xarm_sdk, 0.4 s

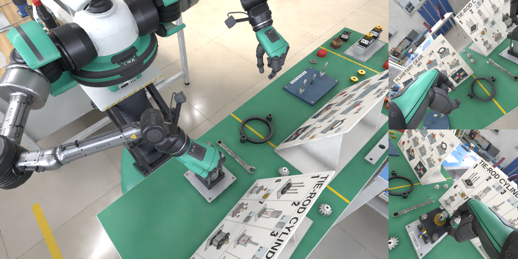R 514 -27 151, -9 10 -99, 87 49 -3, 6, tips 15 33 124, 15 63 125, 7 45 63, -10 42 56, -22 42 51. L 421 318 213, 1 0 -100, -100 9 -1, 11, tips 15 -28 124, 15 -65 125, 6 -43 74, -10 -40 66, -22 -39 59. Base. Camera 756 -223 733, -50 34 -80, 65 76 -8
right.set_servo_cartesian([513.8, -27.1, 150.9, -178.3, -7.7, 119.3])
right.set_gripper_position(55)
right.move_thumb(15.0, 32.9, 124.0)
right.move_index(15.5, 63.1, 125.5)
right.move_middle(6.6, 44.9, 62.9)
right.move_ring(-9.9, 41.6, 56.2)
right.move_little(-21.7, 41.6, 51.3)
left.set_servo_cartesian([421.3, 318.1, 212.8, -179.4, 0.2, -95.0])
left.set_gripper_position(95)
left.move_thumb(15.3, -28.4, 124.0)
left.move_index(15.3, -65.1, 124.9)
left.move_middle(6.4, -43.0, 73.9)
left.move_ring(-9.9, -40.1, 65.6)
left.move_little(-21.7, -39.3, 59.4)
base.move(0.0, 0.0, 0.0)

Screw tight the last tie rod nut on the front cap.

right.set_servo_cartesian([515.7, -27.3, 152.4, -179.5, -8.7, 164.5])
right.set_gripper_position(62)
right.move_thumb(15.0, 30.7, 124.0)
right.move_index(15.5, 62.1, 124.5)
right.move_middle(6.6, 44.9, 64.9)
right.move_ring(-9.9, 40.6, 58.2)
right.move_little(-21.0, 40.7, 52.0)
left.set_servo_cartesian([421.4, 318.8, 212.3, -179.5, 0.1, -95.0])
left.move_thumb(15.1, -28.2, 124.0)
left.move_index(15.2, -64.7, 124.8)
left.move_middle(6.4, -43.2, 73.3)
left.move_ring(-10.0, -40.0, 65.7)
left.move_little(-21.5, -39.3, 59.4)
base.move(0.0, 0.1, 0.0)
